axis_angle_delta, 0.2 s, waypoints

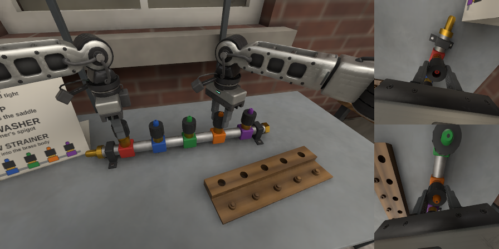R 521 -141 922, 0 0 -100, 88 48 0, 40. L 484 155 937, 0 0 -100, 97 25 0, 40. Base. Camera 124 -7 1250, 76 -6 -65, -8 -100 0

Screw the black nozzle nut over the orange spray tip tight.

right position: 0.0 0.0 -0.2; rotation: 0.00 0.00 -1.00 28.0; gripper: 3.4
left position: 0.0 0.0 -0.9; rotation: 0.00 0.00 -1.00 8.5; gripper: 3.4
base: 0.0 0.0 0.0
